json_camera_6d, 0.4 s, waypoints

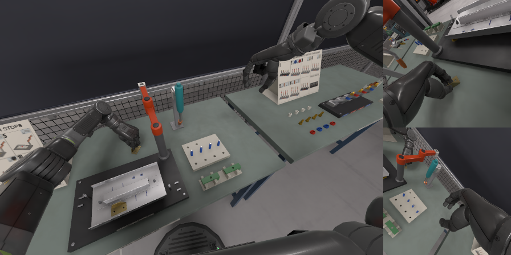R 210 -139 461, -1 68 73, -69 -53 49, 34, tips 15 23 125, 24 71 126, 6 72 126, -10 40 66, -21 39 59. L -298 95 711, 0 68 73, -96 -20 19, 0, tips 16 -39 124, 24 -52 125, 7 -52 125, -9 -40 60, -21 -40 54. Base. Head -9 47. Camera 615, 0 -68 -73
{"right": {"position": [0.210, -0.139, 0.461], "rotation": [-0.724, 0.503, -0.471, -0.689, -0.534, 0.490], "gripper": 0.034, "thumb": [0.015, 0.023, 0.125], "index": [0.024, 0.071, 0.126], "middle": [0.006, 0.072, 0.126], "ring": [-0.010, 0.040, 0.066], "little": [-0.021, 0.039, 0.059]}, "left": {"position": [-0.298, 0.095, 0.711], "rotation": [-0.277, 0.703, -0.655, -0.961, -0.201, 0.191], "gripper": 0.000, "thumb": [0.016, -0.039, 0.124], "index": [0.024, -0.052, 0.125], "middle": [0.007, -0.052, 0.125], "ring": [-0.009, -0.040, 0.060], "little": [-0.021, -0.040, 0.054]}, "base": [0.000, 0.000, 0.000], "head": [-0.155, 0.819]}

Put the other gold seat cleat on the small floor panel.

{"right": {"position": [0.210, -0.139, 0.461], "rotation": [-0.724, 0.504, -0.471, -0.689, -0.534, 0.490], "gripper": 0.034, "thumb": [0.015, 0.022, 0.125], "index": [0.024, 0.071, 0.126], "middle": [0.006, 0.072, 0.126], "ring": [-0.010, 0.040, 0.066], "little": [-0.021, 0.039, 0.059]}, "left": {"position": [-0.298, 0.080, 0.690], "rotation": [-0.269, 0.711, -0.650, -0.963, -0.196, 0.183], "gripper": 0.000, "thumb": [0.017, -0.055, 0.118], "index": [0.022, -0.044, 0.122], "middle": [0.005, -0.044, 0.122], "ring": [-0.010, -0.041, 0.056], "little": [-0.021, -0.041, 0.052]}, "base": [0.000, 0.000, 0.000], "head": [-0.155, 0.819]}
